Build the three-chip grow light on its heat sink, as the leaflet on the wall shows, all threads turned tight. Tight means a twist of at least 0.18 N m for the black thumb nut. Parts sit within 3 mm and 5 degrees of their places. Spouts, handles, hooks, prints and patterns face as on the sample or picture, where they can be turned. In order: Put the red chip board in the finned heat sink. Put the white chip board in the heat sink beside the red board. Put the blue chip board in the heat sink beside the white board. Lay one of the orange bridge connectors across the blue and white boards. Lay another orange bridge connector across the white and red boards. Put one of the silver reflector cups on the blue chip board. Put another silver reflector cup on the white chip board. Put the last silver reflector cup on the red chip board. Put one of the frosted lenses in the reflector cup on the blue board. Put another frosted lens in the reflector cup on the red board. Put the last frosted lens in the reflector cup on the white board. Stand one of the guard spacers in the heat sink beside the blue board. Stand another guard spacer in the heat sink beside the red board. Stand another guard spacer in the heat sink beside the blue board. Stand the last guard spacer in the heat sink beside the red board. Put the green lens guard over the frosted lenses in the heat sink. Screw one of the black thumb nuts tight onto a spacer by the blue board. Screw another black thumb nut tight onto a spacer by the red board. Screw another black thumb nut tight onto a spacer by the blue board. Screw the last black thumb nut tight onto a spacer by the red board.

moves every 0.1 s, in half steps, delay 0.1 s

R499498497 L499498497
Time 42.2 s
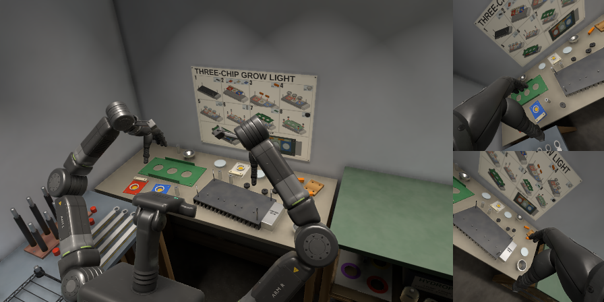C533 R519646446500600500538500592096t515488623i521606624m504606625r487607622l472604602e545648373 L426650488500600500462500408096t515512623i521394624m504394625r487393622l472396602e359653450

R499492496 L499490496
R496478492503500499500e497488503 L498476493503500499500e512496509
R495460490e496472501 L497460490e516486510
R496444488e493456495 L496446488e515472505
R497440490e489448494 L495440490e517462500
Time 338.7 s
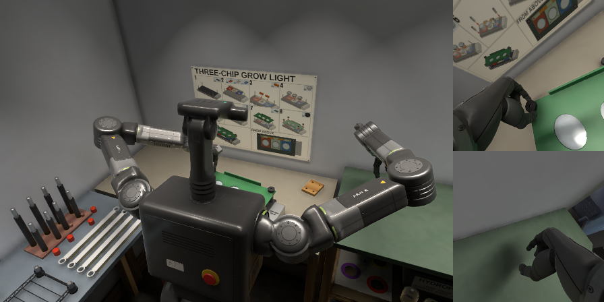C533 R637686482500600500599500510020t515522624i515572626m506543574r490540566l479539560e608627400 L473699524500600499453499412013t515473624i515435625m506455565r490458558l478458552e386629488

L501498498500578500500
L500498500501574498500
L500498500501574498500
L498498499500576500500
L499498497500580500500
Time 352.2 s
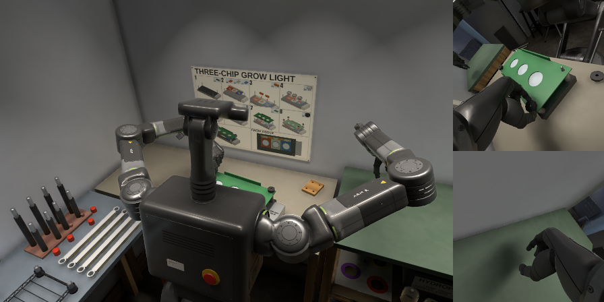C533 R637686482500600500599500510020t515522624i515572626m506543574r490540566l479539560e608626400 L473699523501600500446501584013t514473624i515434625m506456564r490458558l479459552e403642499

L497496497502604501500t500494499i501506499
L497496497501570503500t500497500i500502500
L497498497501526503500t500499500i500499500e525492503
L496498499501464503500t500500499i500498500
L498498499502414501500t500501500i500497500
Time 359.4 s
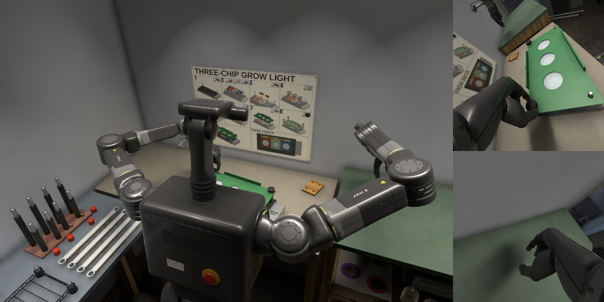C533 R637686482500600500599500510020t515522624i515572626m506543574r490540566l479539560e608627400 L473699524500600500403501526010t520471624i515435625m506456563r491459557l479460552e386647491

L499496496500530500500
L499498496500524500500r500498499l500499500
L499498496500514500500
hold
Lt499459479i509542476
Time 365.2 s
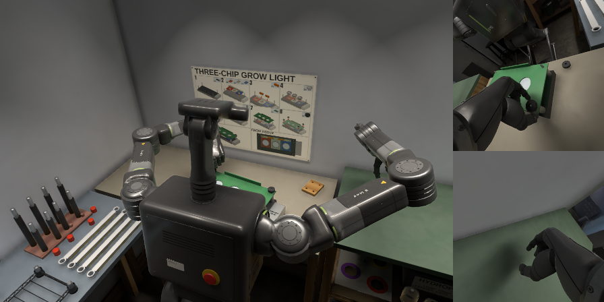C533 R637686482500600500599500510020t515522624i515572626m506543574r490540566l479539560e608626400 L473699524500600500488500599020t517477624i515428625m506456565r490458557l478458552e415648502

Lt499499500i500502500m500500506r500503504
L499496497m500500502r500502503l500501502
Lm500500502r500501503l500500502
Lm500500502
L498494499
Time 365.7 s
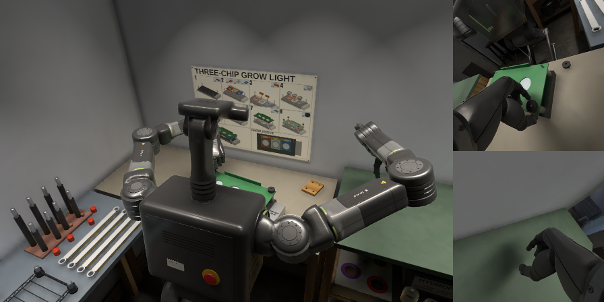C533 R637686482500600500599500510020t515522624i515572626m506543574r490540566l479539560e608626400 L473699524500600500488500599020t515478624i515429625m506456571r490461563l478460558e415647502

L497482497r500499501
L495466492m500500501r500499501l501501501
L483450466r500499501
L473440441r500500501e445474486
L462438418e427470478
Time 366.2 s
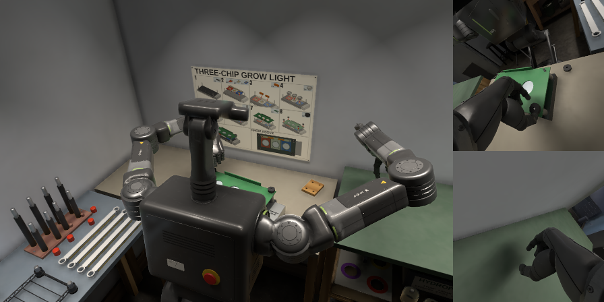C533 R637686482500600500599500510020t515522624i515572626m506543574r490540566l479539560e608626400 L472693521500600500488500599020t515477624i515429625m506456574r490460565l479461560e412645501

L458442410
L458446410
L463454416
L473478439
L483502464
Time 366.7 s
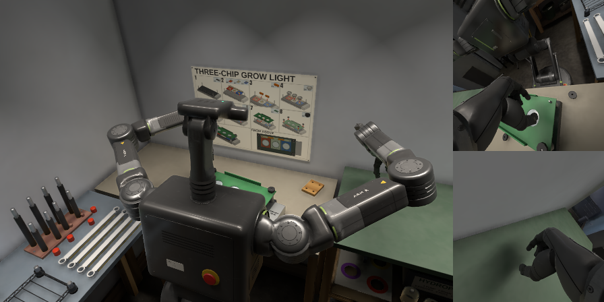C533 R637686482500600500599500510020t515522624i515572626m506543574r490540566l479539560e608626400 L463680501500600501488499599020t515477624i515429625m506456574r490460566l479461560e395640495

L493510485
hold
L499500497
hold
hold
B496500500
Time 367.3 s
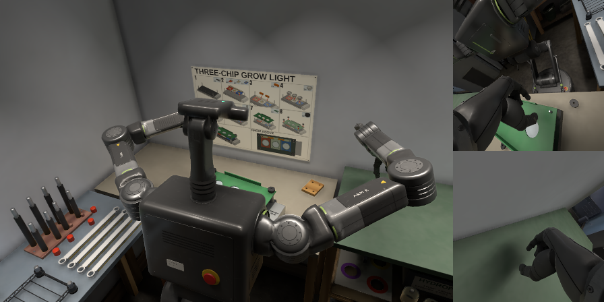C533 R637686482500600500599500510020t515522624i515572626m506543574r490540566l479539560e608626400 L461681496500600500488500599020t515477624i515429625m506456574r490460566l479461560e392641494

L498498499 B483500500
B469501500
B460501500
B463501500
B475501500
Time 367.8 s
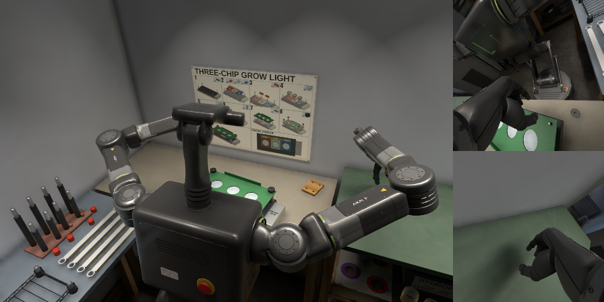C533 R633686472500600500599500510020t515522624i515572626m506543574r490540566l479539560e604626389 L457680487500600500488500599020t515477624i515429625m506456574r490460566l479461560e387641484

hold
hold
hold
hold
hold
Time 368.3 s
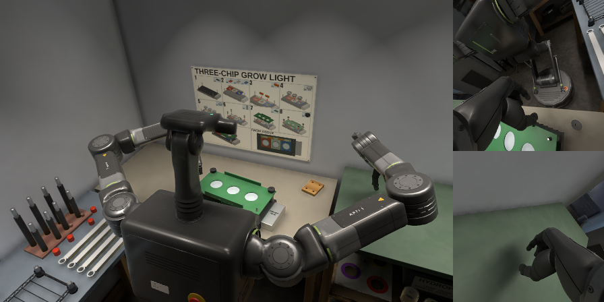C533 R630687467500600499599501510020t515522624i515572626m506543574r490540566l479539560e601626385 L455681482500600499488501599020t515477624i515429625m506456574r490460566l479461560e385641478

hold
L497498497
hold
hold
hold
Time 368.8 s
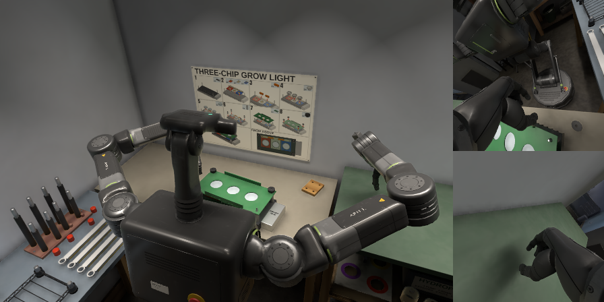C533 R630686466500600500599500510020t515522624i515572626m506543574r490540566l479539560e601626385 L454680481500600500488500599020t515477624i515429625m506456574r490460566l479461560e385641478

hold
R486500503500496500500t500497500i500502500
R469504510500490500500
R441510523500480500500
R418514532500470500500
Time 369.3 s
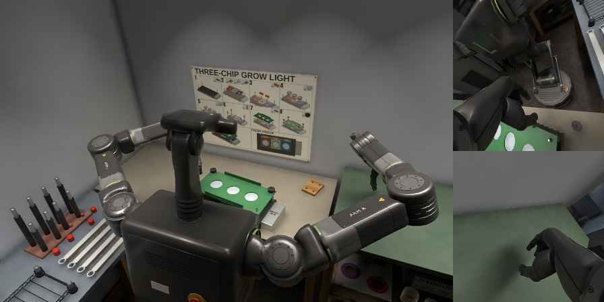C533 R627687467500600500599500513023t515520624i515573626m506543574r490540566l479539560e601626385 L454680481500600500488500599020t515477624i515429625m506456574r490460566l479461560e385641478

R403518539500464500500
R398520540500464500500
R396520541500464500500e487498536
R396522541502462501500e484496539
R395520543502462501500
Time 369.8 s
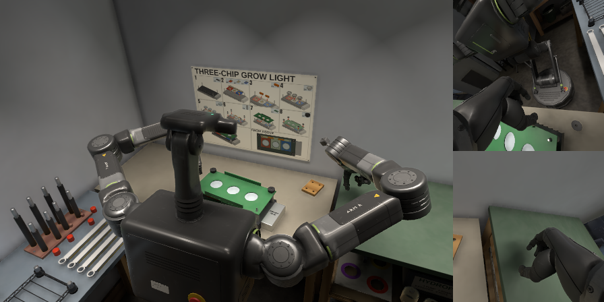C533 R605692477500600499591500540024t515519624i515573626m506543574r490540566l479539560e599626391 L454681481500600500488500599020t515477624i515429625m506456574r490460566l479461560e385641478

R396522541500462500500
R398518541500462500500
R396520541501462503500
R396522541501464503500
R396522541502464501500e467504554
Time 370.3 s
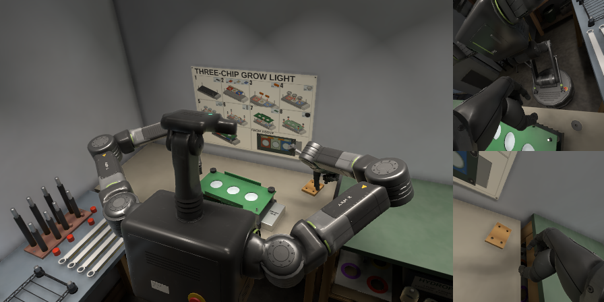C533 R579697488500600500573500568024t515519624i515573626m506543574r490540566l479539560e594627401 L454681481500600500488500599020t515477624i515429625m506456574r490460566l479461560e385641478

R398522541500462500500
R398520541500462500500
R398520541500462500500
R398520540502464501500
R398520540502464501500
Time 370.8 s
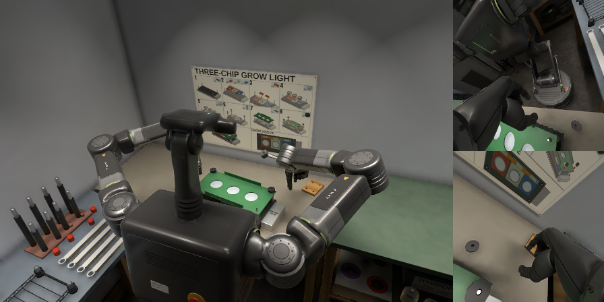C533 R553703498500600499548500588024t515519624i515573626m506543574r490540566l479539560e585629415 L454681481500600500488500599020t515477624i515429625m506456574r490460566l479461560e385641478

R401522538501464503500
R413520534501468503500
R428522527502474501500e458516538
R458518515502484501500
R483516505
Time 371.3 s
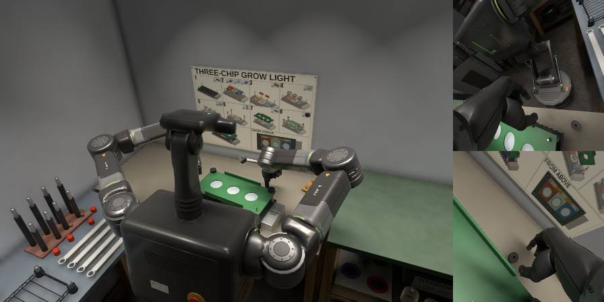C533 R530709508500600500521500598024t515519624i515573626m506543574r490540566l479539560e574634427 L454681481500600500488500599020t515477624i515429625m506456574r490460566l479461560e385641478

R503510499
R503506497500500500500
hold
R499502497
hold
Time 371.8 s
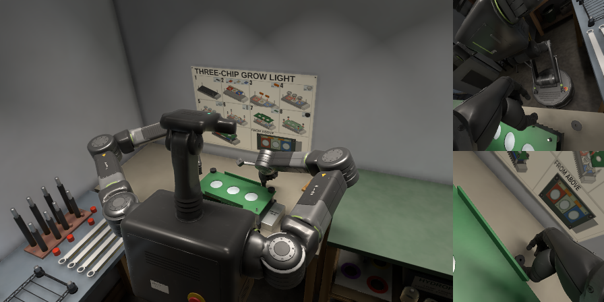C533 R528712509500600500518500598024t515519624i515573626m506543574r490540566l479539560e573635428 L454681481500600500488500599020t515477624i515429625m506456574r490460566l479461560e385641478

hold
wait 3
R503496497
R504496495
hold
hold
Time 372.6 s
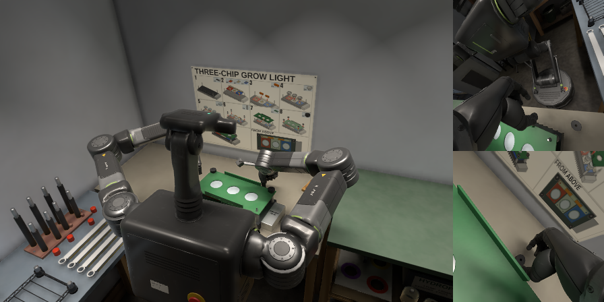C533 R528712508500600500518500598024t515519624i515573626m506543574r490540566l479539560e573635428 L454681481500600500488500599020t515477624i515429625m506456574r490460566l479461560e385641478

R503498499
hold
R501500498
R501512496
R499524496
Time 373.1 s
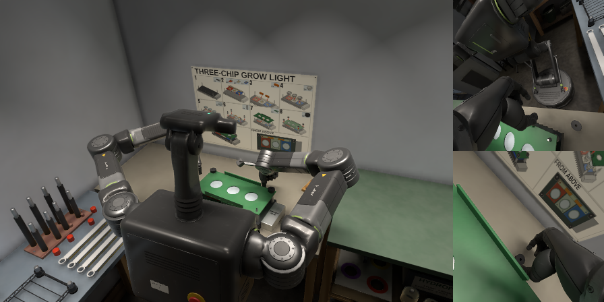C533 R528712508500600500518500598024t515519624i515573626m506543574r490540566l479539560e573635428 L454681481500600500488500599020t515477624i515429625m506456574r490460566l479461560e385641478

R500530494
R501526496
R501520496
R501512496
hold
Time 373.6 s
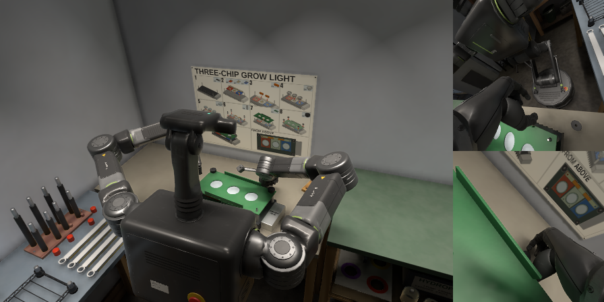C533 R528719508500600500518500598024t515519624i515573626m506543574r490540566l479539560e573639429 L454681481500600500488500599020t515477624i515429625m506456574r490460566l479461560e385641478

hold
R501498498
Rt500506500i500493500
hold
Ri500493500
Rt500505500i500493499
Rt500504500i500493500
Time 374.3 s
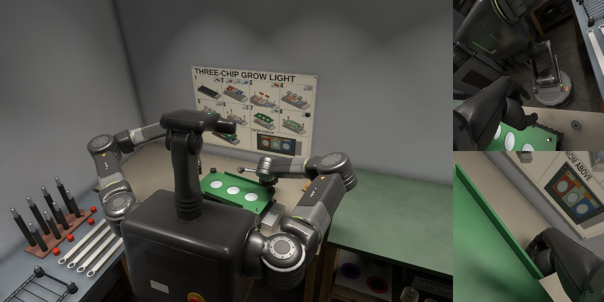C533 R528720508500600500518500598016t515525624i515567626m506543574r490540566l479539560e573640429 L454681481500600500488500599020t515477624i515429625m506456574r490460566l479461560e385641478

Rt500501500i500497499
Rt501505499i501493498m500500499r500500499l500500499
Rt501510497i502490496m500500497r500500497l500500497
Rt501513497i502489497l501500497
Rt501513497i502489497m500500497r500500497
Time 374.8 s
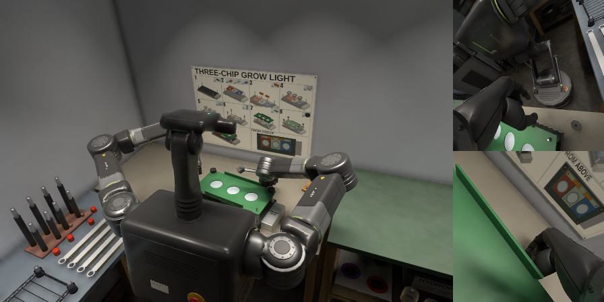C533 R528720508500600500518500598014t515525625i516564625m506543573r490540565l479539559e573640429 L454681481500600500488500599020t515477624i515429625m506456574r490460566l479461560e385641478

Ri501489497m500500497r500500497l501501497
Ri501488497m500500497
Rm500500497r500500497l500500498
Rm500500497r500500497l500500498
hold
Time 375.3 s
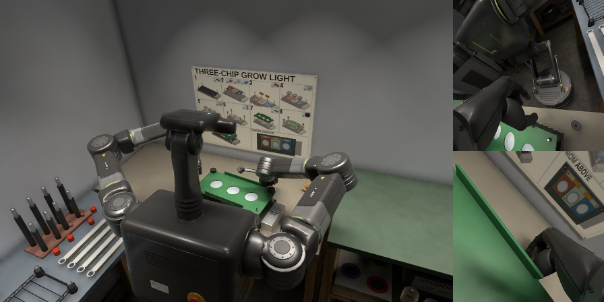C533 R528720508500600500518500598013t515526624i515564626m506543568r490540560l479540555e573640429 L454681481500600500488500599020t515477624i515429625m506456574r490460566l479461560e385641478

R501494498m500500497r500501498l500501498
R501480498
R501458498
R501426496m500501498r499501499l500501499
R498398493501498498500
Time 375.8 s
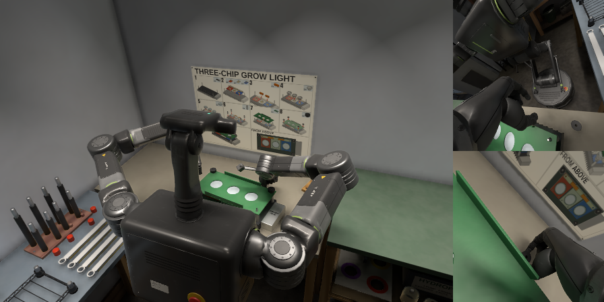C533 R528716508500600500518500598013t515526624i515564626m506543564r491541558l479540552e573638428 L454681481500600500488500599020t515477624i515429625m506456574r490460566l479461560e385641478

R496386477503492499500
R489392455500486500500m500501499r500501499l500501499
R484414426499476502500e536446449
R476438402499470502500e541456440
R473460386500464500500e544470437
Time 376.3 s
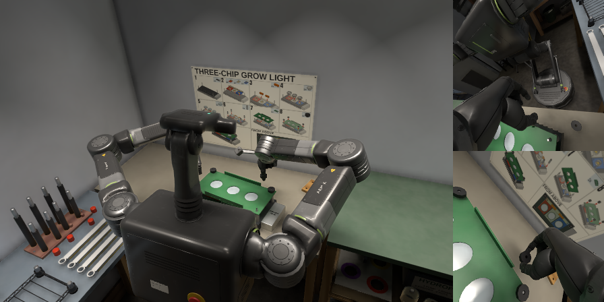C533 R526692500500600500509499600014t515526624i515564626m506545562r490542556l478542551e578623420 L454681481500600500488500599020t515477624i515429625m506456574r490460566l479461560e385641478

R471470381498462499500e545478435
R470474383498462499500
R472476385499464502500
R475496399499468502500
R480518420497474501500
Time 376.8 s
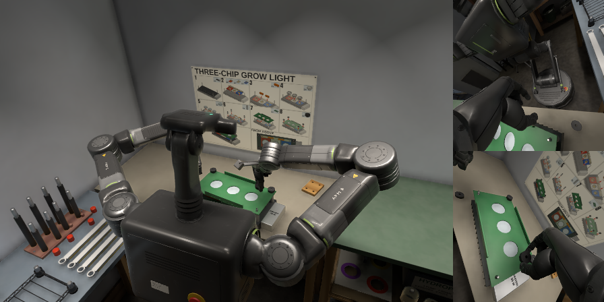C533 R519684472500600501478499598014t515526624i515564626m506545562r490542556l478542551e589618404 L454681481500600500488500599020t515477624i515429625m506456574r490460566l479461560e385641478

R487530453498484499500
R494528481
R499520496
R501510498e499498502
R501504498e499500502
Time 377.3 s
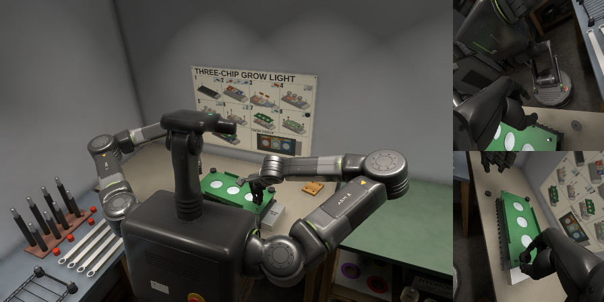C533 R516689461501600500466500594014t515526624i515564626m506545562r490542556l478542551e592621401 L454681481500600500488500599020t515477624i515429625m506456574r490460566l479461560e385641478

R501500498e500498500
R501502498
hold
hold
hold
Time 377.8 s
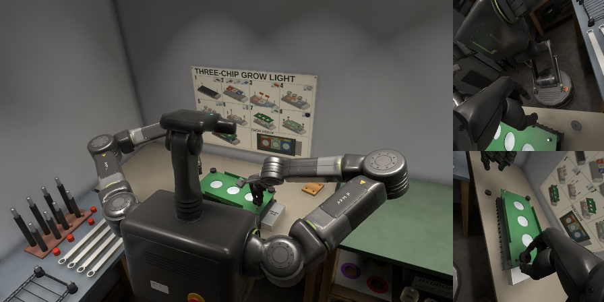C533 R516690461500600500466500594014t515526624i515564626m506545562r490542556l478542551e592621401 L454681481500600500488500599020t515477624i515429625m506456574r490460566l479461560e385641478

R501506498499500502500
R500516500
R502524501497500503500
R501524498
R501518498
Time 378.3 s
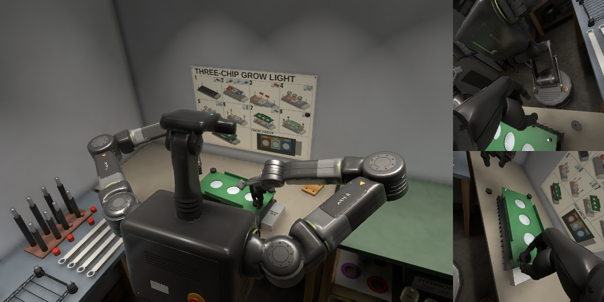C533 R517694462499600499466501594014t515526624i515564626m506545562r490542556l478542551e592623402 L454681481500600500488500599020t515477624i515429625m506456574r490460566l479461560e385641478

R499512497
R501506498
R501504498
R501502498
hold
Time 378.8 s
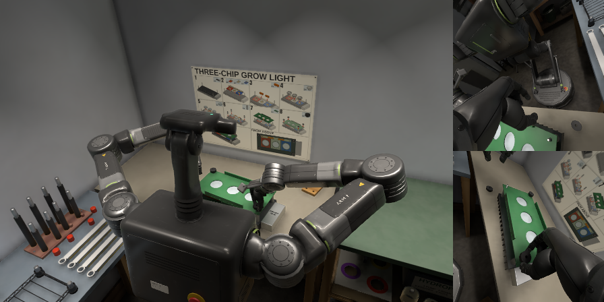C533 R517697462499600499466501594014t515526624i515564626m506545562r490542556l478542551e593625403 L454681481500600500488500599020t515477624i515429625m506456574r490460566l479461560e385641478

hold
hold
R499502497t500511497i501490497r500501499
R499506497503500499500t500510498
R499508497t500509498i501491498
R501506498503504499500
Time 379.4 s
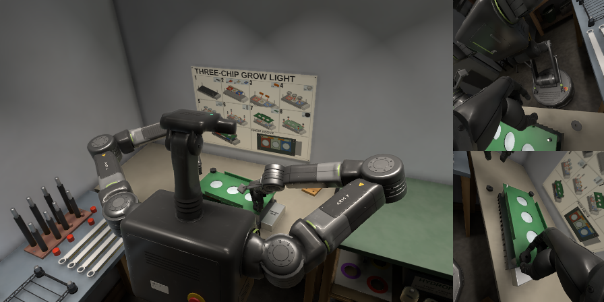C533 R516698462499600499466501594014t515526624i515564626m506545562r490543556l478542551e593626403 L454681481500600500488500599020t515477624i515429625m506456574r490460566l479461560e385641478

R501502498501528498500t501509498i501492498m500500501
R501500498501554498500t501509498r500500501l500500501
R501500498500568500500e466496547
R503500499500570500500t501508498i501493498
R503500499500570500500
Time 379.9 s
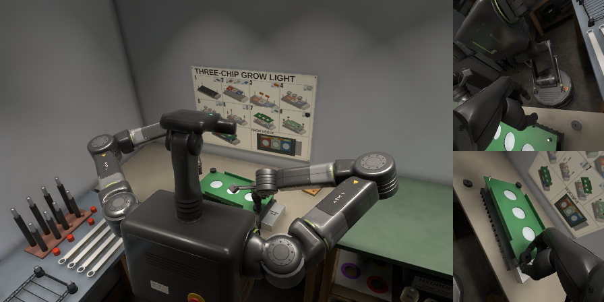C533 R517699461499600500496500600014t514526624i515564626m506545563r490543556l478542551e589627409 L454681481500600500488500599020t515477624i515429625m506456574r490460566l479461560e385641478

R503500497501572498500
R503500497501572498500
R501500496498572499500e440496553
R501500496498572499500
R501498496500570500500
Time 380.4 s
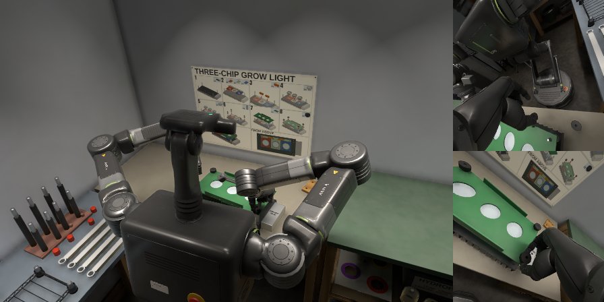C533 R517699461500600500554500584014t514525624i515563625m506545563r490543557l478542551e577626422 L454681481500600500488500599020t515477624i515429625m506456574r490460566l479461560e385641478

R501500496500570500500e449492535
R503500497500570500500e445480529
R501498496501572498500t503508499m500499501l501499501
R501498496500572500500e456492522
R501500496500570500500e460488517
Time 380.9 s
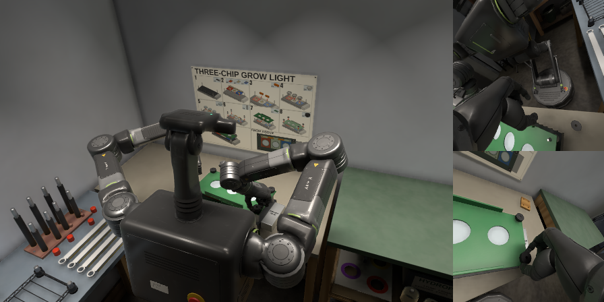C533 R517699461500600500593500538014t514525624i515563625m506545563r490543557l478542552e564624431 L454681481500600500488500599020t515477624i515429625m506456574r490460566l479461560e385641478

R501498498500570500500
R501498498500570500500e469500514
R501500496500572500500e471490511
R501500496500570500500
R501500498500572500500e485502507
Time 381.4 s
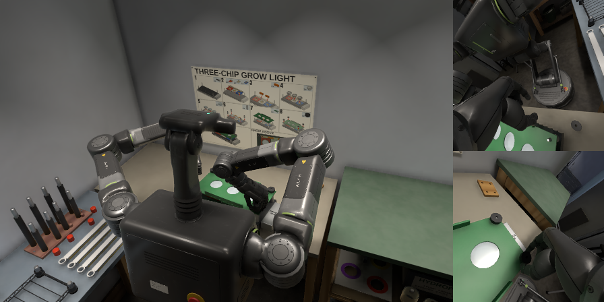C533 R517699460500600500598500478014t514525624i515563625m506544564r490543557l478541552e556622434 L454681481500600500488500599020t515477624i515429625m506456574r490460566l479461560e385641478

R501500498500570500500
R501500496500570500500
R501500496500570500500
R501498498500572500500
R501500498500570500500
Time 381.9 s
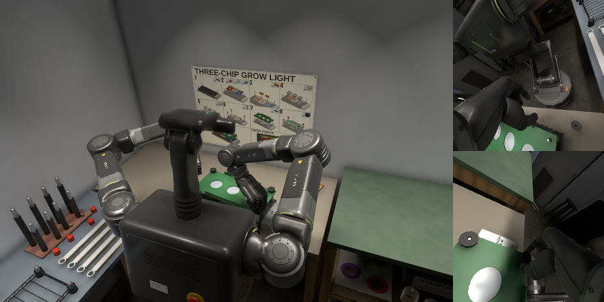C533 R517699460500600500567500426014t514525625i515563625m506544564r490543557l478541552e554624435 L454681481500600500488500599020t515477624i515429625m506456574r490460566l479461560e385641478

R501500498501570503500
R501500498502570501500
R501500496500570500500t503509498
R501500498500570500500
R501500498500572500500
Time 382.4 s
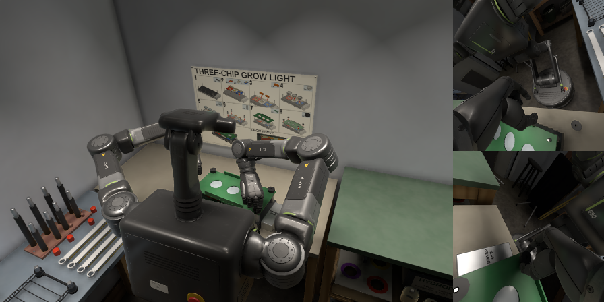C533 R516699460500600500512500401014t515525624i515564625m506544564r490543557l478541552e560627434 L454681481500600500488500599020t515477624i515429625m506456574r490460566l479461560e385641478

R501500498502572501500
R501500496502570501500
R501498496502570501500
R501498498499566502500t501506499i501495499
R501500498499546502500t500502500i500498500
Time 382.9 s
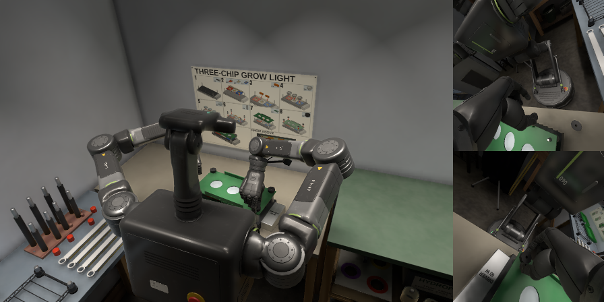C533 R516699460500600500453500412014t515525624i515564626m506544564r490543557l478541552e570628428 L454681481500600500488500599020t515477624i515429625m506456574r490460566l479461560e385641478

R501500496500514500500t500499500i500501500
R501500496502462501500t501499500i500501500
R501500496502418501500t501498500i500502500
R501498498502394501500t501498500i500502500
R501496498500390500500t500497500i500503500e435496538
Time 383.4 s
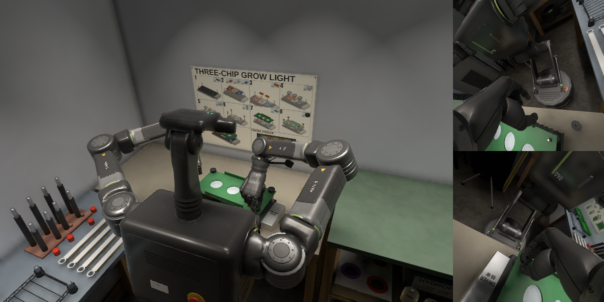C533 R516699460500600500458500409017t515523625i515566626m506544564r490543557l478541552e570629429 L454681481500600500488500599020t515477624i515429625m506456574r490460566l479461560e385641478

R501496496500388500500
R503498497501390498500t500501500i500503500m500499504r500499502l500499502
R503496499502390501500m500500506r500500504l501498503
R503498499500388500500m500499507r500499504l500498505e468478507
R503498499500390500500m500500506
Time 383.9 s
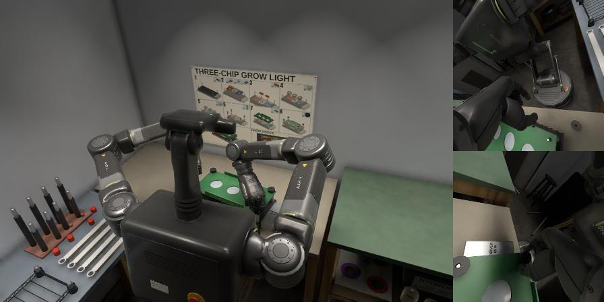C533 R516699460499600500550500413020t515522625i515570626m506543567r490542559l479540554e557627435 L454681481500600500488500599020t515477624i515429625m506456574r490460566l479461560e385641478

R503498499501390498500m500499503r500500502l500500503
R501498498500390500500m500500502r500500502
R501498498500388500500m500501502l501500502
R501498498500390500500r500500502
R502498501502390501500e538476471
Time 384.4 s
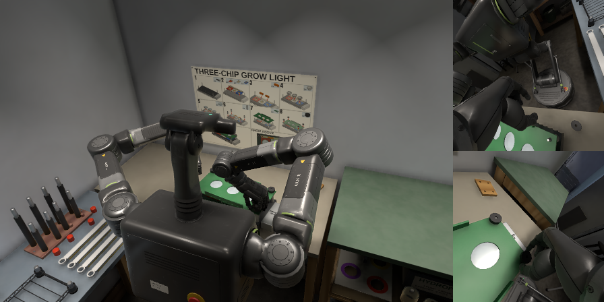C533 R517699461500600500600500491019t515523625i515571626m507543573r490542563l479539558e556621434 L454681481500600500488500599020t515477624i515429625m506456574r490460566l479461560e385641478

R502496501502392501500r500499502
R501496498500390500500
R501498498500390500500e570488447
R501498498500390500500r500499501
R501496498502390501500
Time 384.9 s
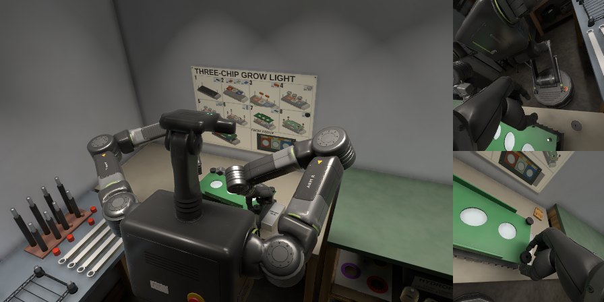C533 R517699461500600499565500576019t515523625i515571626m507544574r490541565l479539559e569617424 L454681481500600500488500599020t515477624i515429625m506456574r490460566l479461560e385641478

R501498498502390501500
R501498498499392502500e574510420
R501498498499396502500t500503500i500496500
R500496500501412503500t500505500i500493500
R502498501501430503500t500505500i500493500e507476469
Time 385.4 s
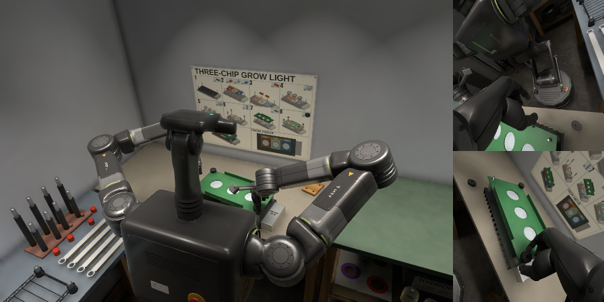C533 R516699461501600499478501597019t515524625i515570626m507544574r490540566l479539559e588618406 L454681481500600500488500599020t515477624i515429625m506456574r490460566l479461560e385641478

R500498500499440502500t500505500i500498499
R500496500500446500500t500503499i501494498
R500496500502466501500t500507498i502489497m500500497r500500497l500501498e492482497
R500498500502486501500t499507498i501490498l500500497 L501498498
R501498498t499508498i501492498m500500497r500500497
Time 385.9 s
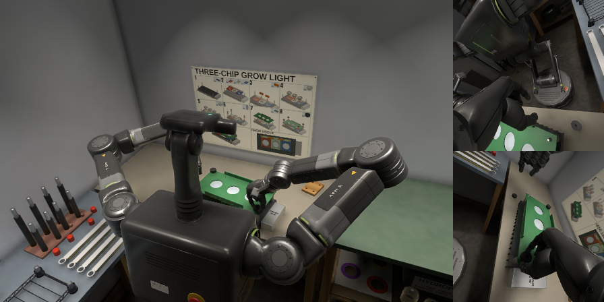C533 R516699461500600500434500575014t516526625i515565625m507544574r490540565l479539559e587612402 L454681481500600500488500599020t515477624i515429625m506456574r490460566l479461560e385641478

Rm500500497r500500497l501500498
Rt499507498m500500497l501501498
R501498498500512500500m500500497r500500497l501501498e504506499
R501498496500532500500e515526499
R501498498500550500500t499508498m500500497r499501498l500500498e526552503
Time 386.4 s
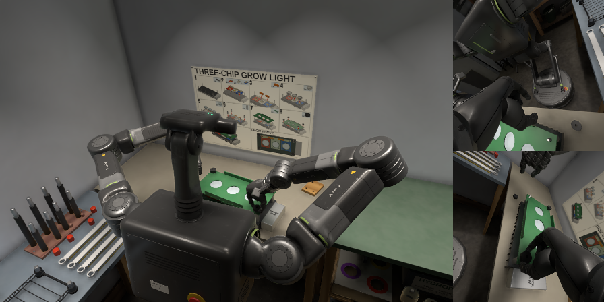C533 R516699461500600500435500576013t516526624i515565625m507544569r491540561l479540555e587612402 L454681481500600500488500599020t515477624i515429625m506456574r490460566l479461560e385641478

R503498499500558500500e519558513
R503498499500572500500
R503496499501590498500m500500498r500501498l500501499
R503498499501604498500
R503498499500608500500e429488578
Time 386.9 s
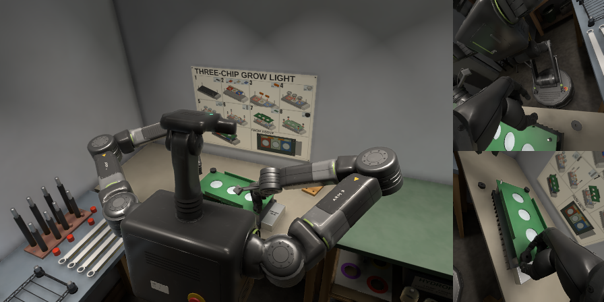C533 R516699461500600499485501599013t515527624i515566625m507544566r490541559l479540553e589622407 L454681481500600500488500599020t515477624i515429625m506456574r490460566l479461560e385641478

R503498499500610500500
R503496497501612498500
R503496497499612497500
R503498497499610497500e424506557
R503498497500610500500
